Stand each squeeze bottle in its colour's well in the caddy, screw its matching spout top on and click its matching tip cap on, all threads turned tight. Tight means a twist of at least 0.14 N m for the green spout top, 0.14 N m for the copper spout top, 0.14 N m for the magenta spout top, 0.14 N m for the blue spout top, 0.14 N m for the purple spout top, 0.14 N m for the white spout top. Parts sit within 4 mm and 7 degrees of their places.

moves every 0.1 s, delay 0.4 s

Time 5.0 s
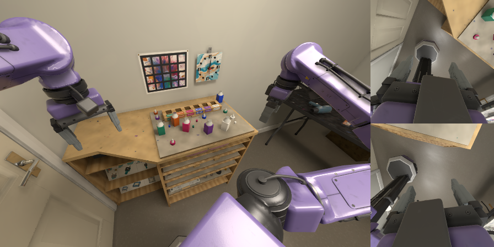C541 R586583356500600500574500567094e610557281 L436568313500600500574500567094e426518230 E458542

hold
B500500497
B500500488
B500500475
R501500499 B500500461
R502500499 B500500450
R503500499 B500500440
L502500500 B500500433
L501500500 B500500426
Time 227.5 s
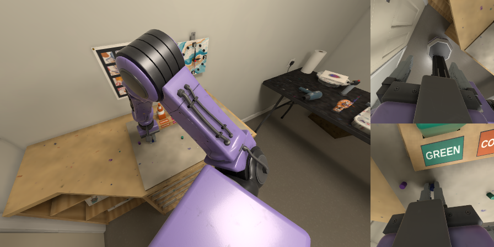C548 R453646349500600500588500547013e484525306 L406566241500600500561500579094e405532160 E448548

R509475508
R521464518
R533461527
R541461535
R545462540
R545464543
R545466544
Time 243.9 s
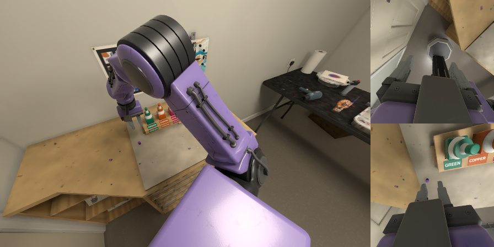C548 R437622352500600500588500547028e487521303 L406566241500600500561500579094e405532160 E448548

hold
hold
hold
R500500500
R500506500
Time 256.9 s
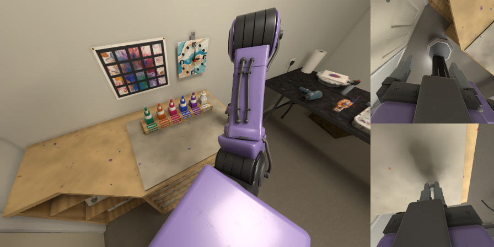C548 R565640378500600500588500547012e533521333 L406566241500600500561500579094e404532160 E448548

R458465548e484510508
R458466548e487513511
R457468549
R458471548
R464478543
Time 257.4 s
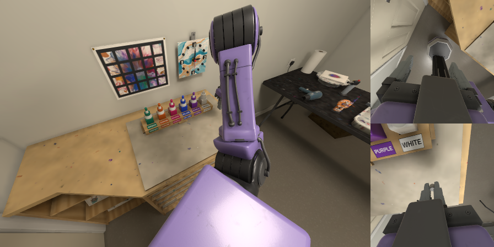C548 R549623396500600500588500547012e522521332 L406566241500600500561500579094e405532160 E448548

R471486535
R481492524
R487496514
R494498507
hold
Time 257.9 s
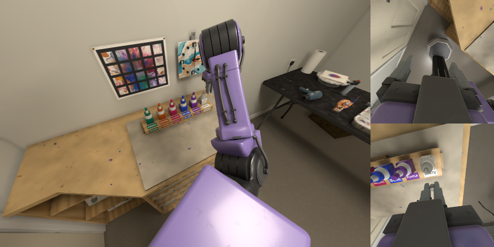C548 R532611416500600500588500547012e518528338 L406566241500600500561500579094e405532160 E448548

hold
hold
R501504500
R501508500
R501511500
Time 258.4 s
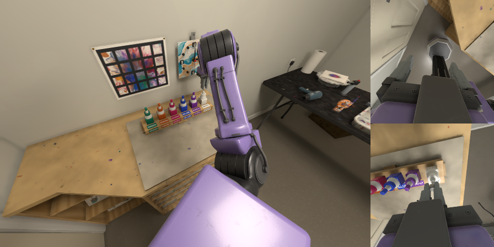C548 R527609422500600500588500547012e518532341 L406566241500600500561500579094e405532160 E448548

R501511500
R501510500
R500508500
R500506500
hold
hold
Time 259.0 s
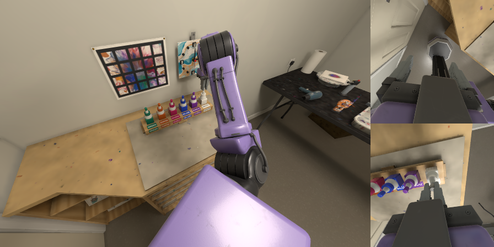C548 R527611422500600500588500547012e518533342 L406566241500600500561500579094e405532160 E448548

R500506500
R500509500
R500511500
R500513500
R500514500
R500515500
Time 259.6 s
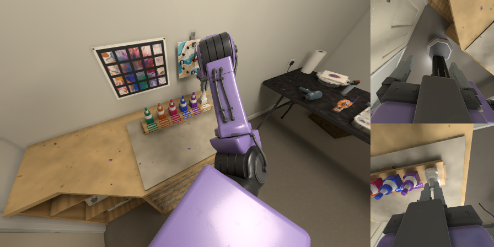C548 R527613423500600500588500547012e518534343 L406566241500600500561500579094e405532160 E448548

hold
hold
R500511500
R500507500
R500500500
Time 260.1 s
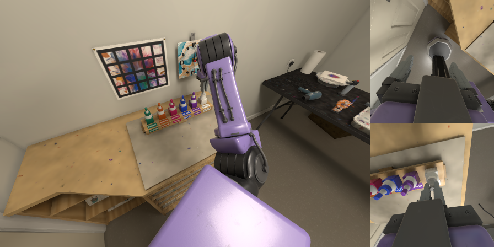C548 R527614424500600502588499547012e518534344 L406567242500600500561500579094e404532161 E448548

R500495500
R500494500
hold
R500495499
hold
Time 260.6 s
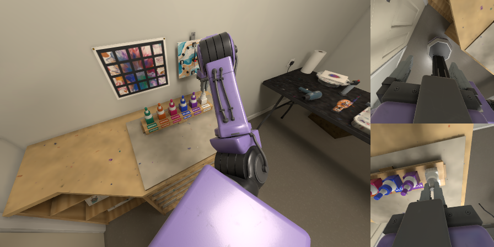C548 R527614423500600501588500547012e518534343 L406566241500600500561500579094e404532160 E448548

hold
hold
R500503500
R500506499e496503502
R500506499
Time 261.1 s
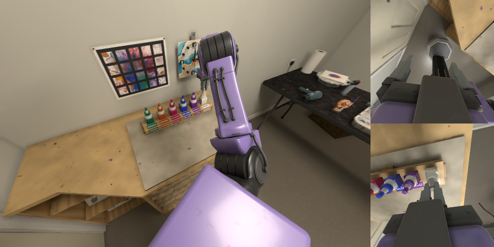C548 R527612422500600500588500547012e518533342 L406566241500600500561500579094e405532160 E448548

R500503500500500500516
R500501500
hold
hold
hold
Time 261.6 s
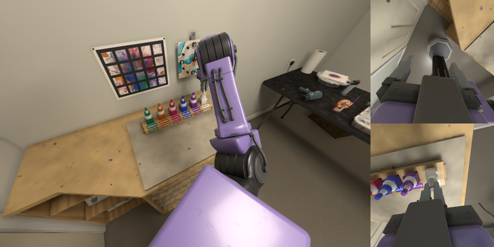C548 R527614422500600500588500547015e518534343 L406566241500600500561500579094e405532160 E448548

hold
R500487499
R501474498
R505461491
R510456481500500500540
R515456470500500500540
R519460464500500500540
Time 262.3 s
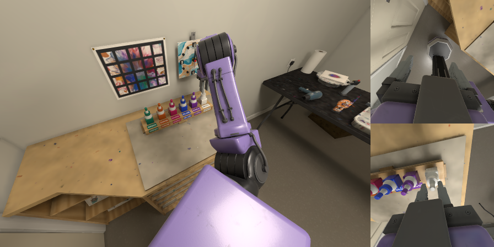C548 R527612422500600500588500547028e518534343 L406566241500600500561500579094e405532160 E448548

R519470464e501471468
R517481469
R511491479
hold
hold
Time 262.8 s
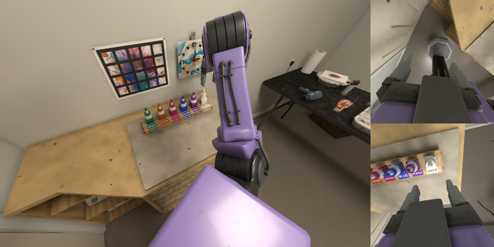C548 R532596413500600501588500547070e520523334 L406566241500600500561500579094e405532160 E448548

hold
hold
hold
hold
hold
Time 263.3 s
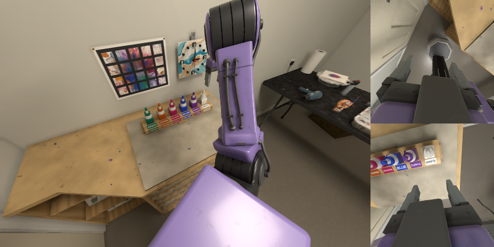C548 R536592406500600500588500547070e520517326 L406566241500600500561500579094e405532160 E448548

hold
hold
hold
hold
hold
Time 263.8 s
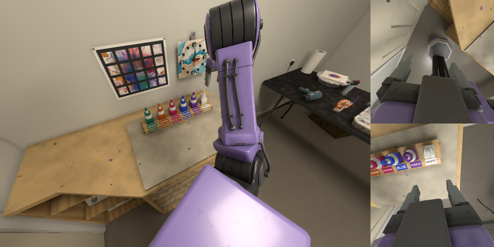C548 R536592406500600500588500547070e520517326 L406566241500600500561500579094e405532160 E448548

hold
hold
hold
hold
hold
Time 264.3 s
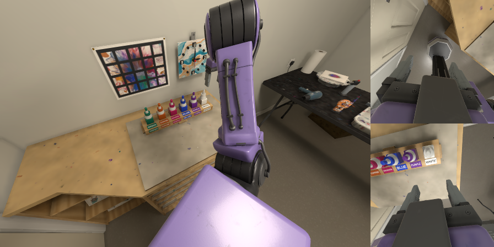C548 R536592406500600500588500547070e520517326 L406566241500600500561500579094e405532160 E448548

done
